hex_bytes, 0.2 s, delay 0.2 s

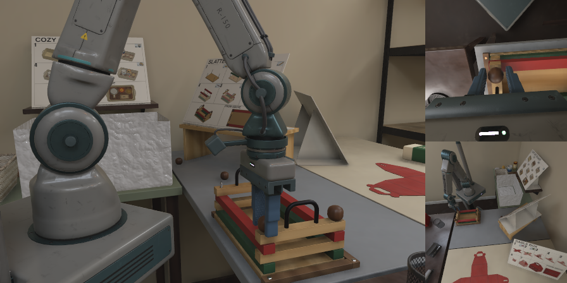R 85 252 529, 0 100 -1, -31 1 95, 36. Base. Camera 350, 0 20 98, 100 2 0

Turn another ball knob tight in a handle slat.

800800800800800800FFF800800800
